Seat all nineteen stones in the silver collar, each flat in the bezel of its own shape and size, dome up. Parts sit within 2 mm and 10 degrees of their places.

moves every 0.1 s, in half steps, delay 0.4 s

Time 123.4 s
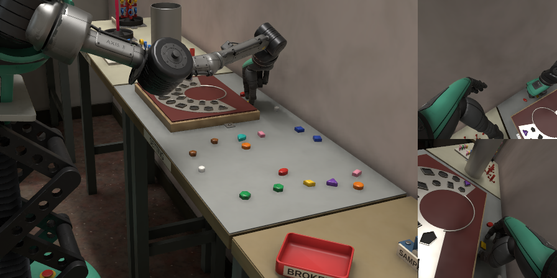C525 R533638608500600502483498599016t515526624i515569625m507544574r490540566l479539559e482589525 L508550635500600500408500461096t515512623i521394624m504394625r487393622l472396602e424549661

R500510500t500505500i500496500
R500512500t500505500
R500508500t500505500i500496500
Rt500505500i500496500
Rt500505499i500496500
Rt500506499i500496500
Rt500506499i500496500
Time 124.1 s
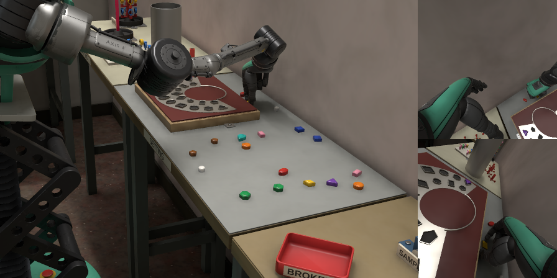C525 R533639608500600502483498599011t515529624i515567625m507544574r490540566l479539559e482590525 L508550635500600500408500461096t515512623i521394624m504394625r487393622l472396602e424549661

Ri501496500
R499502502t500500499i500498500
R500484500t501504499i501496499m500500499r500500499l500500499
R500462494500502500500m500500497r500500497l500500498
R506436474500510500500i501496498l500500497
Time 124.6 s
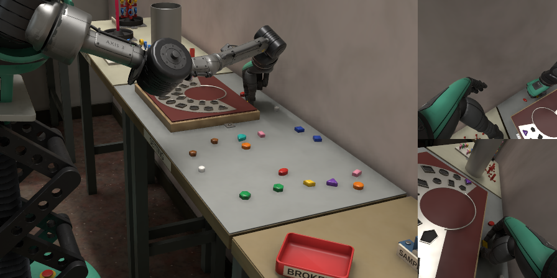C525 R533639608500600501483499599004t515533624i515561626m507544574r490540566l479539559e482590525 L508550635500600500408500461096t515512623i521394624m504394625r487393622l472396602e424549661

R508428452500520500500m500500497r500500497
R513444430500530500500t500504499i500496499m500500497l501501498e510508414
R515468418502536501500r499501498
R517490414501538503500
R518496415499536502500
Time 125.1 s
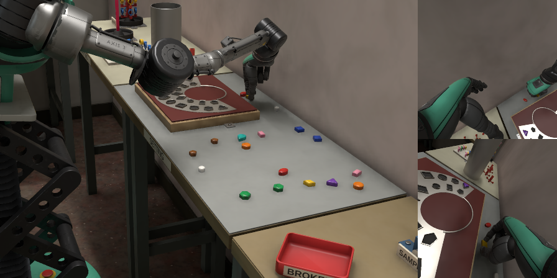C525 R534633606500600501486499599003t515534624i516560625m507544572r491540563l478539558e483589522 L508550635500600500408499461096t515512623i521394624m504394625r487393622l472396602e424549661

R518502417499536502500
R518506415500536500500
R517512414500538500500
R518512415500538500500
R518516415499538502500
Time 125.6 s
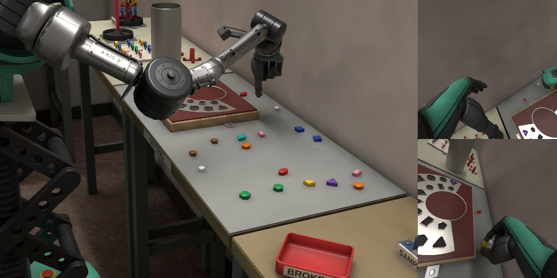C525 R537625588500600502513498599003t515534624i516559626m507544569r490541561l479540556e483593500 L508550635500600500408500461096t515512623i521394624m504394625r487393622l472396602e424549661

R518518415500536500500
R518520417500536500500
R518522417500536500500
R518524417499536502500
R516528422499534502500e475488454
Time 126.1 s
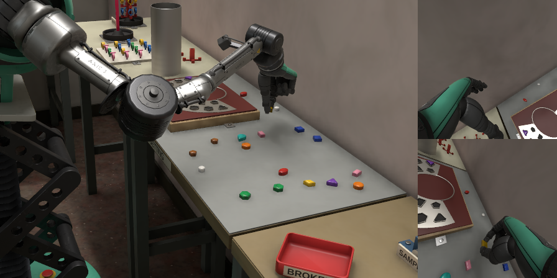C525 R542627567501600502544498590003t515534624i516559626m507544569r490541561l479541556e477595481 L508550635500600500408500461096t515512623i521394624m504394625r487393622l472396602e424549661

R513526439500528500500
R511524457498520499500
R504522478
R501518492
R500514500
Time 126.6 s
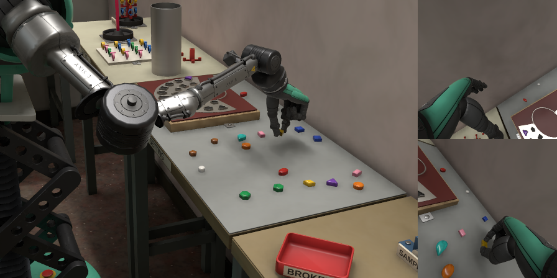C525 R547634544501600502572499569003t515534624i516559626m507544569r490541561l479541556e470594467 L508550635500600500408500461096t515512623i521394624m504394625r487393622l472396602e424549661

R499510502
R499506502
hold
hold
hold
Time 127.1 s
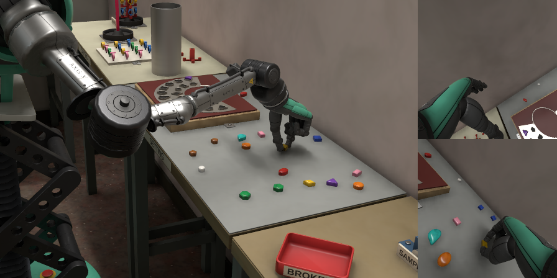C525 R549639538501600501578499562003t515534624i516559626m507544569r490541561l479541556e467594465 L508550635500600500408500461096t515512623i521394624m504394625r487393622l472396602e424549661

R500504500
R500506500
hold
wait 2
R500504500t500502499i500498499
R500502500t500501500i500500501
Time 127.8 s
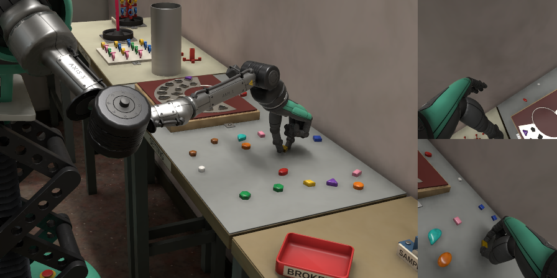C525 R549640538501600501578499562003t515534624i516559626m507544569r490541561l479541556e467594465 L507550635500600500408500461096t515512623i521394624m504394625r487393622l472396602e424549661

R500500500t500499500i500501500
Rt500498500i500502500
Rt500497500i500503499
Rt500496500i499503500
Rt500492500i499506500m500500502r500500502l500499501
Rt500492500r500499503l500500502
R500492500t500493500m500500502l500500502
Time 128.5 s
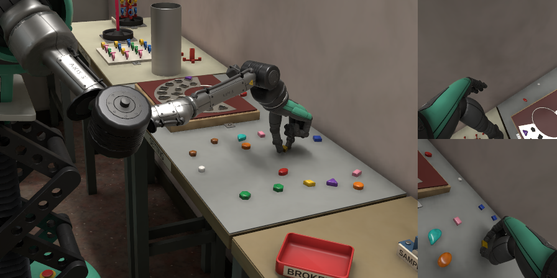C525 R549640538501600501578499563004t515533624i516561626m507544569r490541561l479541556e467594465 L508550635500600500408500461096t515512623i521394624m504394625r487393622l472396602e424549661

R500484500t500495501m500500502r500500502l500500502
R500470500t500499501m500500502r500500502
R498462499t500502500r500500502
R498472499t500503500m499500502l500499501
Rt500503500
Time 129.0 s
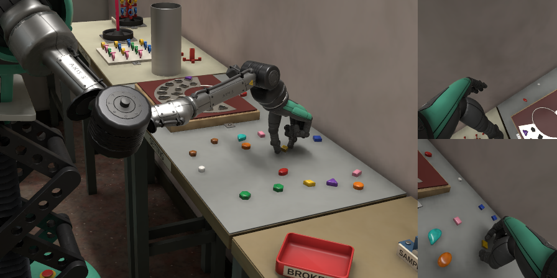C525 R549640538501600501578499563015t515525624i515567626m507544571r490540563l478540557e467594465 L508550635500600500408500461096t515512623i521394624m504394625r487393622l472396602e424549661

R500498500
hold
Rl501500500
hold
hold
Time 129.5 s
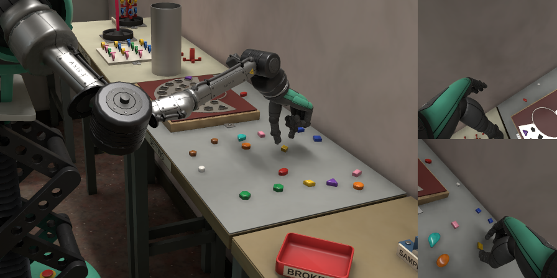C525 R548634538501600501578499563015t515526625i515568626m506544574r490540566l478539559e468593464 L508550635500600500408500461096t515512623i521394624m504394625r487393622l472396602e424549661

R497500501495500496500t500499500i500501500
R497502503488500491500
R495502507482500484500
R493502508478500480500
R492502510474500479500
R492504510472500478500
R494504510472498478500
R493506508472498478500
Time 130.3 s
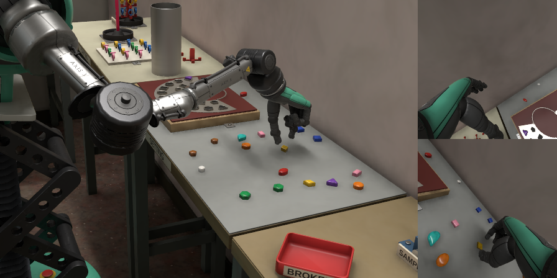C525 R548634538505600496578499563015t515526625i515568626m506544574r490540566l479539559e468593465 L508550635500600500408500461096t515512623i521394624m504394625r487393622l472396602e424549661

R493506508472500478500
R493506508472500478500
R492506510473498476500
R493506508473498476500
R493508508472500478500
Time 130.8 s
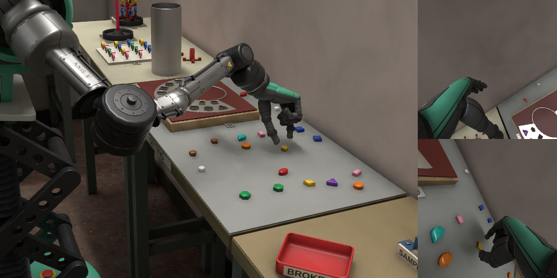C525 R547634540525592471577499564016t515526625i515569626m506544574r490540566l479539559e469595467 L508550635500600500408500461096t515512623i521394624m504394625r487393622l472396602e424549661

R495508507474500479500
R496510505479500483500
R497510503485500488500
hold
hold
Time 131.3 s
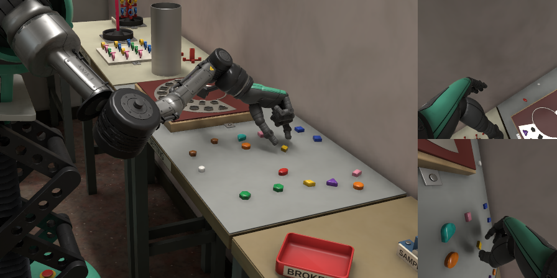C525 R546635541541578453576499565016t515526625i515569626m506544574r490540566l479539559e470598472 L508550635500600500408500461096t515512623i521394624m504394625r487393622l472396602e424549661

hold
hold
hold
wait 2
R496502500498496499500
R493502502498494499500
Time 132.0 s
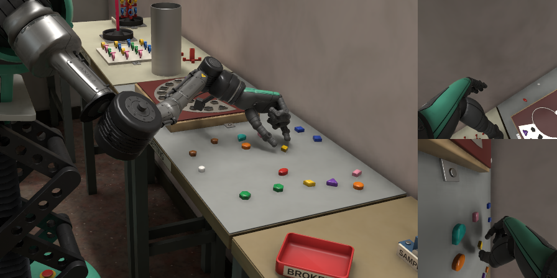C525 R546637541549566443576499565016t515526625i515569626m506544574r490540566l479539559e470600475 L508550635500600500408500461096t515512623i521394624m504394625r487393622l472396602e424549661

R494504500500492500500
R498504499500494500500
R501502498500496500500
hold
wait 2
R505506493t500507500i500494500
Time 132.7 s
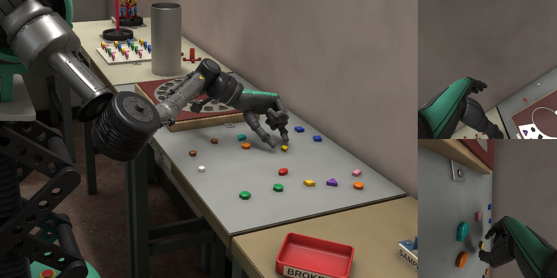C525 R545637541552565445573499568016t515526625i515569626m506544574r490540566l479539559e469600473 L508550635500600500408500461096t515512623i521394624m504394625r487393622l472396602e424549661

R508512490
R508512490i500494500
R503506497t500506500i500494500
R500502500t500505500i501494500
Rt500506500i501493500
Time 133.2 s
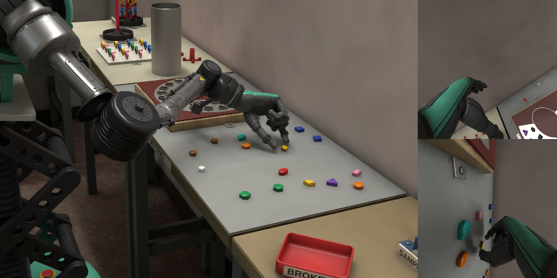C525 R546638540552565445573499569011t515529625i515566626m506544574r490540566l479539559e469600472 L508550635500600500408500461096t515512623i521394624m504394625r487393622l472396602e424549661

Rt501504499i501496499
Rt501505498i501494498m500500498r500500498l500500498
R500500500502500501500m501500497r500500497
R501498498505500504500i500496498l500500497
R501496498510500508500t501506498m500500497r500500497
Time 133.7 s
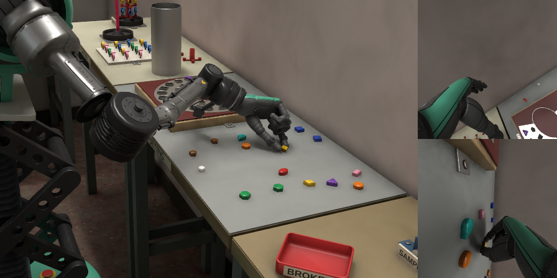C525 R547640540552565446573499569002t515534626i516560627m506544574r490540566l479539559e469600472 L508550635500600500408500461096t515512623i521394624m504394625r487393622l472396602e424549661

R503492497516500515500e504482484
R503490497522500520500
R506488496524498522500m500500498r500501499l500501499
R503492497525498523500
R506490496525500523500
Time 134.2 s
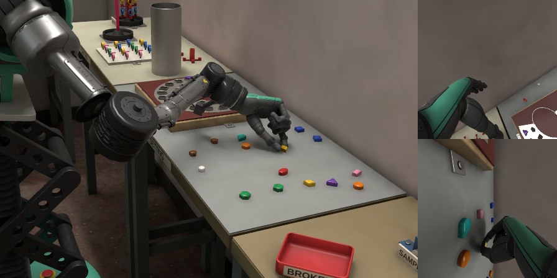C525 R547640540550570449573499569002t515535625i516559625m506544570r490540562l478539556e468599471 L508550635500600500408500461096t515512623i521394624m504394625r487393622l472396602e424549661

R504492495525500523500
R506492496525500523500
R504494495525500525500
R506494496525500525500
R506492496525500523500
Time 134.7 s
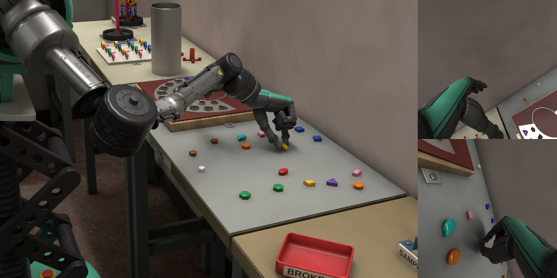C525 R547638540534587465573499569002t515535624i516559625m506544568r490541561l478540555e469595467 L508550635500600500408500461096t515512623i521394624m504394625r487393622l472396602e424549661

R506494496525500523500
R506494496525498523500
R506496496525498523500
R504496495525500523500
R504496495525500523500
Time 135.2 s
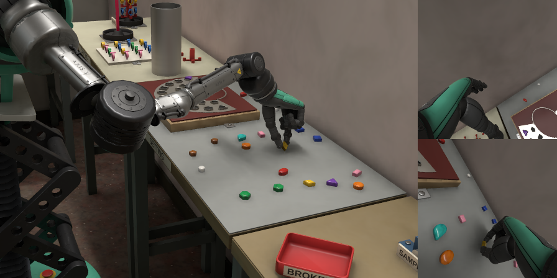C525 R548637539516597484573499568002t515535624i516559625m506544568r490541561l478540555e469592465 L508550635500600500408500461096t515512623i521394624m504394625r488393622l472396602e424549661

R504498495525500523500
R506498496525500523500
R506498496525500523500
R506496496525500523500
R506498496524500522500
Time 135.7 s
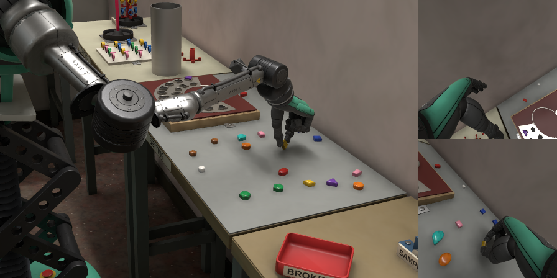C525 R548637539494600508573499569002t515535624i516559625m506544568r490541561l478540555e469592465 L508550635500600500408500461096t515512623i521394624m504394625r487393622l472396602e424549661

R507500494524500522500
R504502495525500523500
R504504495524500522500
R504504495522500520500
R503506497518498516500
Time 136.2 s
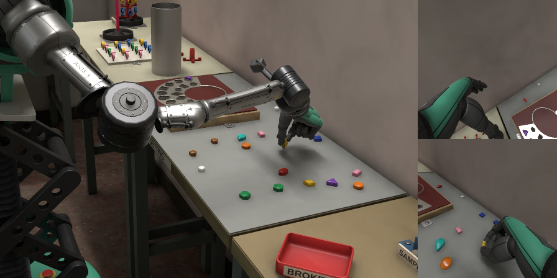C525 R549636539475592529573499568002t515535624i516559625m506544568r490541561l478540555e470594468 L508550635500600500408500461096t515512623i521394624m504394625r487393622l472396602e424549661

R503508497513500511500
R503512499506500507500
R500514500
R499512502
R498512499500500500500
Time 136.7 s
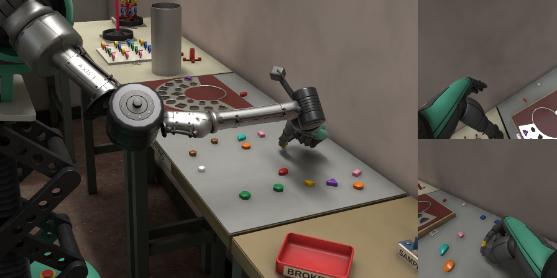C525 R550637539459580545573499568002t515535624i516559625m506544568r490541561l478540555e473596474 L508550635500600500408500461096t515512623i521394624m504394625r487393622l472396602e424549661

R498510499t501504499
hold
hold
hold
R496502499t499501500i500497499
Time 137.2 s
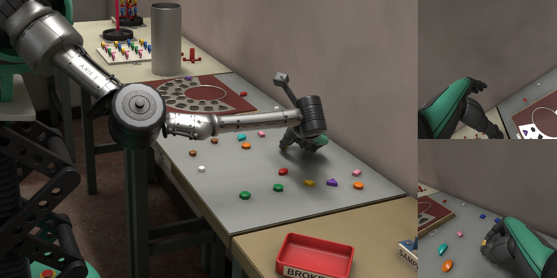C525 R550639539458578547573498568001t516536624i515561626m506544568r490541561l478540555e473597477 L507550635500600500408500461096t515512623i521394624m504394625r488393622l472396602e424549661

Rt499500500i500499500
R498500499t500499500i500501500
Rt500498500i500502500
Rt500498500i500502500
Rt500497500i500503500
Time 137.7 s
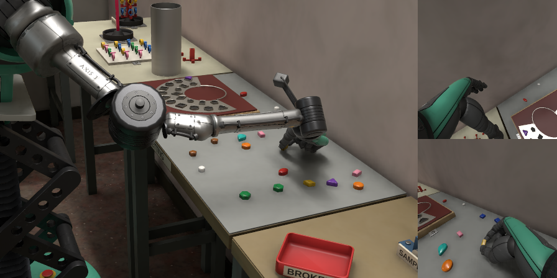C525 R550639539458578547573498568002t517536624i515562626m506544568r490541561l478540555e473597477 L508550635500600500408500461096t515512623i521394624m504394625r487393622l472396602e424549661

Rt499493500i499505500m500500502r500500502l500500502
Ri500504499r500499503l501499503
R500492500t499495500i500502499m500500502
R498482499m500500502r500500502l501499502
R498470499m500500502r500500502l500500502
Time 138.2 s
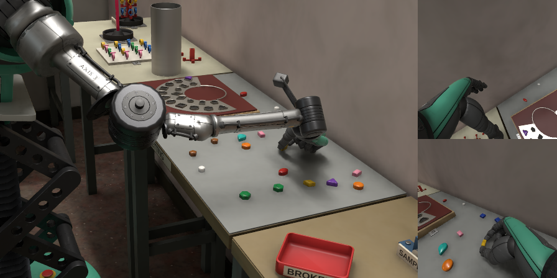C525 R550639539458578547573499568006t517533624i515564626m506544568r490541561l478540555e473597476 L508550635500600500408500461096t515512623i521394624m504394625r487393622l472396602e424549661

R498464499m500500502r500500502
R499472502m500500502
hold
hold
Rm500499501
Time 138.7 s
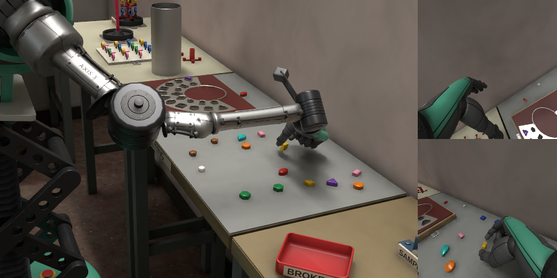C525 R550635538458578547573499568014t516527624i515568625m506544572r490540565l479539559e473596475 L508550635500600500408500461096t515512623i521394624m504394625r487393622l472396602e424549661

hold
Rm500500501
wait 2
R499498502495500496500t500497500i500502500e500494489
R497498503488500491500
R494498504482500484500
R493498506480502479500
R493498508476502478500
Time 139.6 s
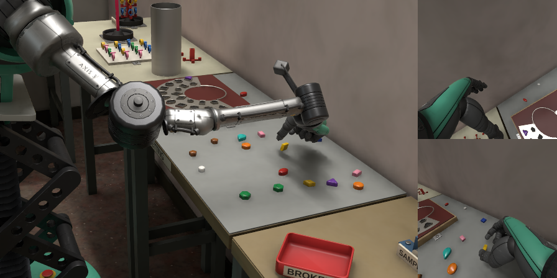C525 R550633539458578547573499568014t516527624i515568625m506544574r490540566l479539560e473595475 L508550635500600500408500461096t515512623i521394624m504394625r487393622l472396602e424549661

R493498508475502477500
R493498508473500476500
R493498506475500477500
R493498508475502477500
R493500508475502477500
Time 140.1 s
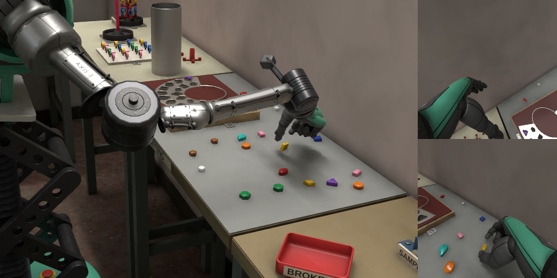C525 R549633539470589535574499568018t515524624i515570625m506544574r490540566l479539560e471593469 L508550635500600500408500461096t515512623i521394624m504394625r487393622l472396602e424549661

R493502508473502476500
R494500509475502477500
R494500509475502477500
R493502508475500477500
R493504508475500477500
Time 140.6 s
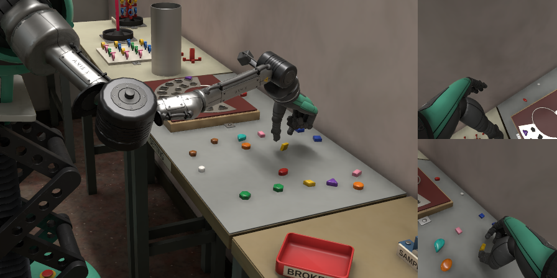C525 R548633540487598515574499567018t515524624i515570625m506544574r490540566l479539560e470591465 L508550635500600500408500461096t515512623i521394624m504394625r488393622l472396602e424549661

R493502508475502477500
R493502508473502476500
R493502508473502476500
R493504506475502477500
R495504507474502479500
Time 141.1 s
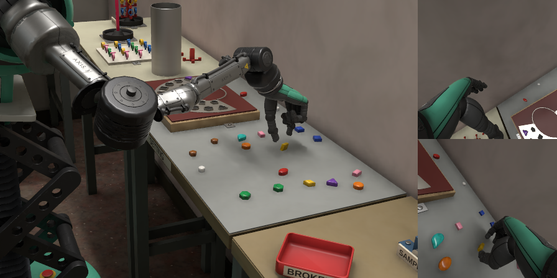C525 R548634541510599491574499567018t515524624i515570625m506544574r490540566l479539560e470590465 L508550635500600500408500461096t515512623i521394624m504394625r487393622l472396602e424549661

R495506507474502479500
R494506509473500476500
R493506506475500477500
R493506506476502480500e505508519
R496508505481502484500
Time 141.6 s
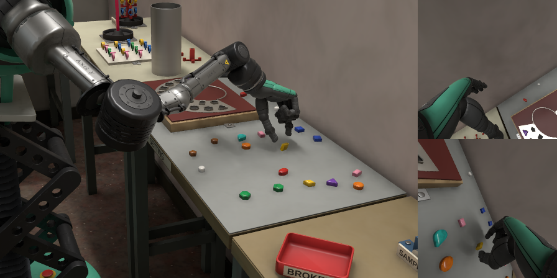C525 R547634542528592471575498566018t515524624i515570625m506544574r490540566l479539560e471593468 L508550635500600500408500461096t515512623i521394624m504394625r487393622l472396602e424549661

R499508504485500488500
R497508501492500493500
hold
hold
hold
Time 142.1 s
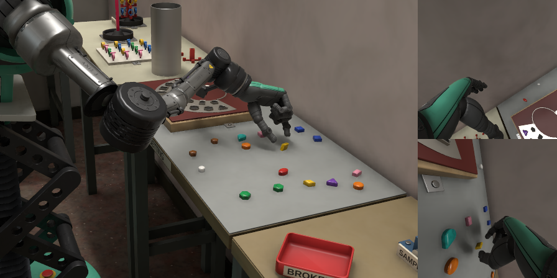C525 R546635543544575451575499566018t515524624i515570625m506544574r490540566l479539560e472596473 L508550635500600500408500461096t515512623i521394624m504394625r487393622l472396602e424549661

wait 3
R503502499
R505504498
R506508496499498502500
R505510493
R502508494
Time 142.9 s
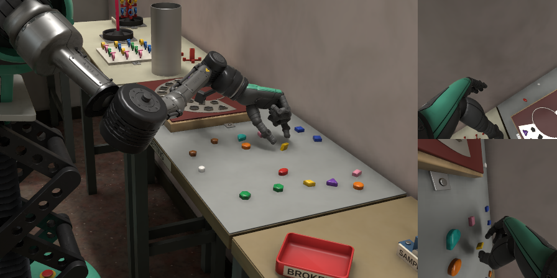C525 R546636543547572448575498566018t515524624i515570625m506544574r490540566l479539560e472596474 L508550635500600500408500461096t515512623i521394624m504394625r487393622l472396602e424549661

hold
R500500500
hold
Rt500503500i500499500
R504504495t500505500i500497500
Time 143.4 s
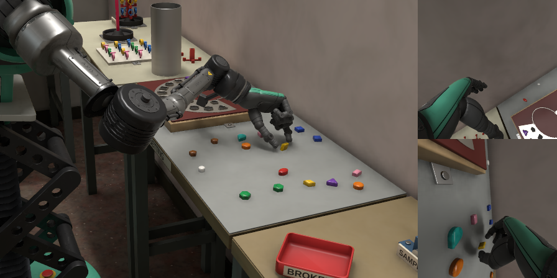C525 R547638542546572448575499566018t515524624i515570625m506544574r490540566l479539560e472596473 L508550635500600500408500461096t515512623i521394624m504394625r487393622l472396602e424549661

R507510492
R506510491t500504500i500497500
R501508496t500503500i500496500
Rt500503500
Rt500503500i500496500
Rt501504500i500496500
Rt501504500i500496500
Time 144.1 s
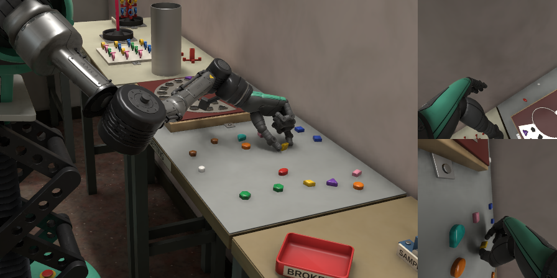C525 R548640541546572448575499566011t515529624i516566625m506544574r490540566l479539560e472597473 L508550635500600500408500461096t515512623i521394624m504394625r488393622l472396602e424549661

Rt501504500i500496500
R501498498505500504500t501505500i501495500
R503496499512498509500t501503499i500497499
R503494497518498516500t501504498i500496498m500500497r500500498l500500498
R504492495522498520500t501506498i501495498r500500497
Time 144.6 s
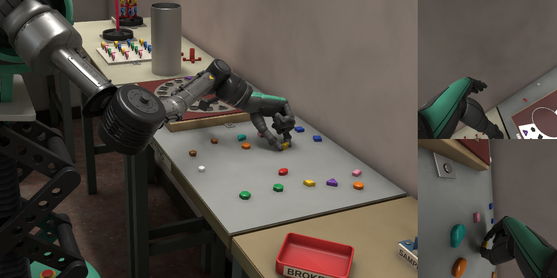C525 R548640541546572448575499566005t514532624i515561625m506544574r490540566l479539560e472597473 L508550635500600500408500461096t515512623i521394624m504394625r487393622l472396602e424549661

R503490493525500523500t501507499i501495499m500500497l501500497
R503490493527500524500m500500497r500500497
R504490495527498524500
R504490495527498524500m500500497r500501498l500501498
R505492493525500523500
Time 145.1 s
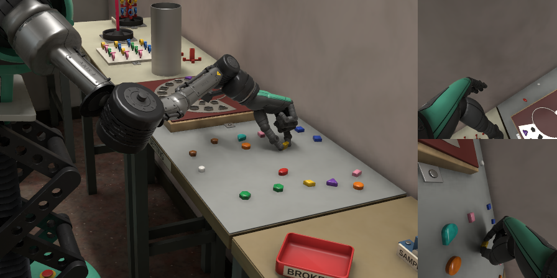C525 R548639541539581457574499567003t515533624i516560625m507544572r490540564l478539558e471595470 L508550635500600500408500461096t515512623i521394624m504394625r487393622l472396602e424549661

R503494493525500523500
R505494493527498524500
R504494495527498524500
R504496495527498524500
R503496493525500523500
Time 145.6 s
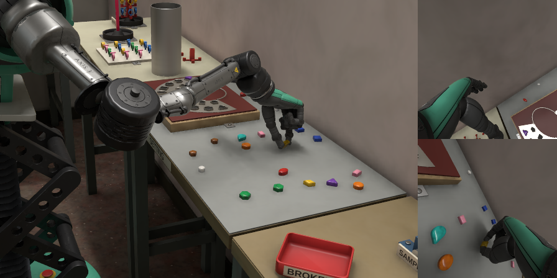C525 R549638540521595478574499567003t515534625i516560626m507544568r490541561l479540555e471591466 L508550635500600500408500461096t515512623i521394624m504394625r487393622l472396602e424549661

R505496493525500523500e501494496
R505498493525500523500
R505498493527498524500
R503498493527498524500
R504498495527498524500
